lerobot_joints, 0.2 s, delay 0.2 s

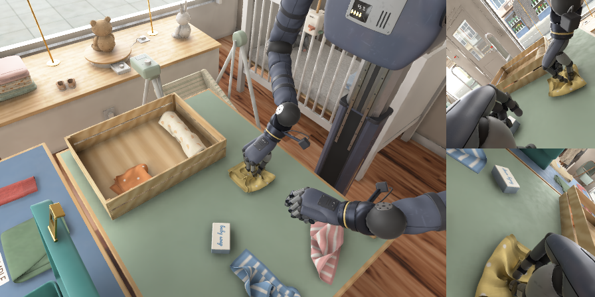R joints -6 17 -48 102 -27 -67 66, 356 -76 818, 0 0 -100, 99 -13 0, 0, tips 15 34 124, 17 49 124, 7 45 63, -10 43 56, -22 42 51. L joints 19 49 -51 95 -72 37 103, 425 136 919, 9 -36 -93, -24 90 -37, 29, tips 15 -16 124, 15 -78 125, 6 -44 74, -10 -40 65, -21 -39 60. Torso joints 878. Base. Camera 872 328 1604, -46 -51 -72, -76 65 3
{"right_j1.pos": -6.1, "right_j2.pos": 17.3, "right_j3.pos": -48.2, "right_j4.pos": 102.0, "right_j5.pos": -26.8, "right_j6.pos": -66.5, "right_j7.pos": 65.5, "right_grip.pos": 0, "right_thumb_x.pos": 14.8, "right_thumb_y.pos": 34.0, "right_thumb_z.pos": 123.7, "right_index_x.pos": 17.0, "right_index_y.pos": 49.2, "right_index_z.pos": 124.2, "right_middle_x.pos": 6.5, "right_middle_y.pos": 44.8, "right_middle_z.pos": 63.1, "right_ring_x.pos": -9.9, "right_ring_y.pos": 43.1, "right_ring_z.pos": 55.9, "right_little_x.pos": -21.9, "right_little_y.pos": 41.9, "right_little_z.pos": 50.7, "left_j1.pos": 18.6, "left_j2.pos": 49.3, "left_j3.pos": -50.9, "left_j4.pos": 95.0, "left_j5.pos": -71.7, "left_j6.pos": 37.5, "left_j7.pos": 102.6, "left_grip.pos": 31, "left_thumb_x.pos": 15.1, "left_thumb_y.pos": -16.2, "left_thumb_z.pos": 124.4, "left_index_x.pos": 14.9, "left_index_y.pos": -77.6, "left_index_z.pos": 125.1, "left_middle_x.pos": 6.4, "left_middle_y.pos": -43.6, "left_middle_z.pos": 74.4, "left_ring_x.pos": -9.6, "left_ring_y.pos": -40.5, "left_ring_z.pos": 65.5, "left_little_x.pos": -21.4, "left_little_y.pos": -39.1, "left_little_z.pos": 59.9, "t1.pos": 877.9, "forward.pos": 0.0, "left.pos": 0.0, "turn_left.pos": 0.0}

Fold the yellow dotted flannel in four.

{"right_j1.pos": -6.5, "right_j2.pos": 17.7, "right_j3.pos": -48.0, "right_j4.pos": 104.3, "right_j5.pos": -26.5, "right_j6.pos": -68.2, "right_j7.pos": 64.5, "right_grip.pos": 0, "right_thumb_x.pos": 16.9, "right_thumb_y.pos": 51.1, "right_thumb_z.pos": 117.8, "right_index_x.pos": 20.0, "right_index_y.pos": 34.1, "right_index_z.pos": 117.3, "right_middle_x.pos": 6.5, "right_middle_y.pos": 44.8, "right_middle_z.pos": 63.0, "right_ring_x.pos": -10.1, "right_ring_y.pos": 43.3, "right_ring_z.pos": 55.9, "right_little_x.pos": -21.4, "right_little_y.pos": 41.4, "right_little_z.pos": 50.8, "left_j1.pos": 18.6, "left_j2.pos": 49.3, "left_j3.pos": -50.9, "left_j4.pos": 95.0, "left_j5.pos": -71.7, "left_j6.pos": 37.5, "left_j7.pos": 102.6, "left_grip.pos": 31, "left_thumb_x.pos": 15.0, "left_thumb_y.pos": -15.2, "left_thumb_z.pos": 124.3, "left_index_x.pos": 15.1, "left_index_y.pos": -76.9, "left_index_z.pos": 125.3, "left_middle_x.pos": 6.5, "left_middle_y.pos": -43.7, "left_middle_z.pos": 74.5, "left_ring_x.pos": -9.6, "left_ring_y.pos": -40.5, "left_ring_z.pos": 65.6, "left_little_x.pos": -21.2, "left_little_y.pos": -39.1, "left_little_z.pos": 60.0, "t1.pos": 877.9, "forward.pos": -0.1, "left.pos": 0.0, "turn_left.pos": 0.0}
